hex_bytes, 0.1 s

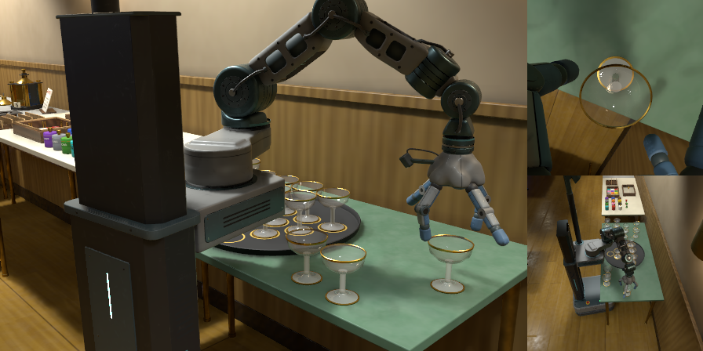R 373 398 1055, 0 100 0, 92 0 39, 106, tips 0 -62 158, 130 0 132, 0 62 157, -130 0 132. Base. Camera 1227, 0 26 97, 100 2 0

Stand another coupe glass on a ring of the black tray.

7FD80086D800800800575800800800800800800800800800800800800800800800
